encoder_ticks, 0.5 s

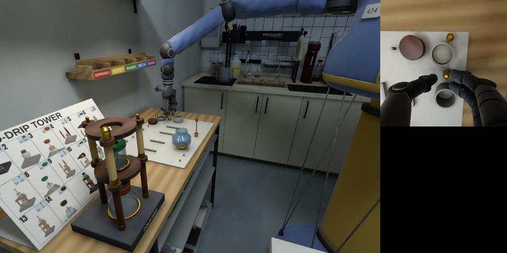R joints 91 63 -123 81 -59 5 -124, 728 -663 59, 0 0 -100, -60 -80 0, 26, tips 0 -25 176, 15 23 178, -15 24 178. Torso joints 846. Base. Camera 873 518 492, -21 -89 -40, -97 23 1
3089,2759,651,2971,1381,2103,643,26,0,-25,176,15,23,178,-15,24,178,846,0,0,2048

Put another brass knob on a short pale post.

3060,2749,653,2953,1405,2103,646,11,0,-17,176,15,14,178,-15,17,178,846,0,0,2048
